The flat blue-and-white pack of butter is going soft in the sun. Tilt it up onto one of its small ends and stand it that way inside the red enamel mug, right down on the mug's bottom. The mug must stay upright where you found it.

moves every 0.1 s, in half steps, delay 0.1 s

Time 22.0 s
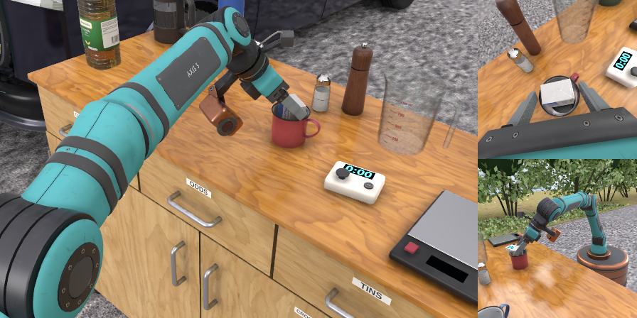C535 R534626485564573525536500407080

R483444490
R472424486
R463412481
R459412481
R458418479
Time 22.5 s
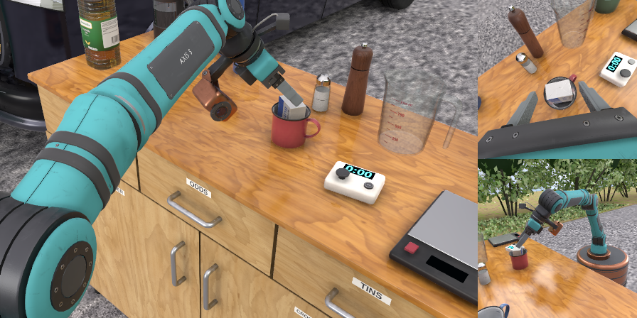C535 R530616484564573525536500407080

R462428484
R469440485
R477454488
R485468491
R492478493
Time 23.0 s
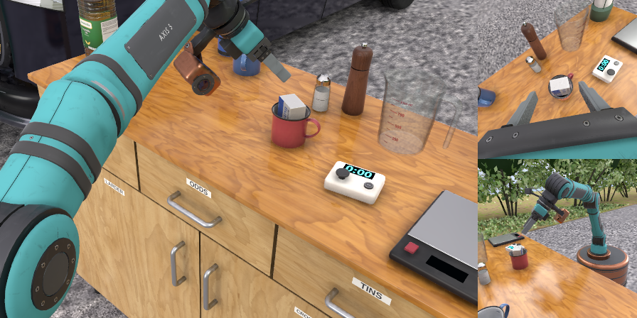C535 R523602481564573525536500407080

R496488495
hold
hold
hold
hold
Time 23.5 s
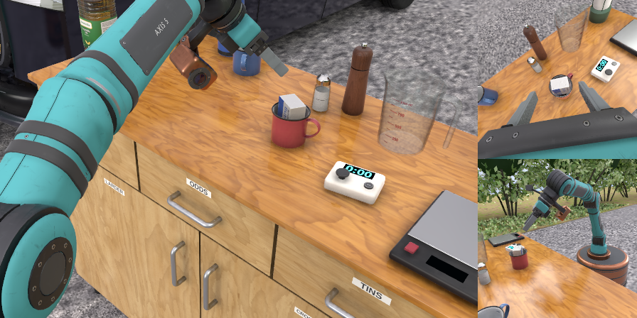C535 R522600480564573525536500407080

hold
hold
hold
hold
hold
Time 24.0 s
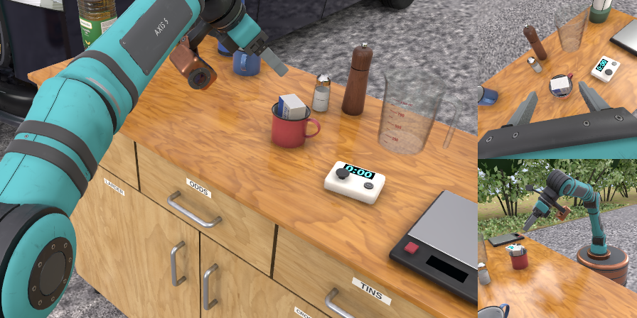C535 R522600480564573525536500407080

done
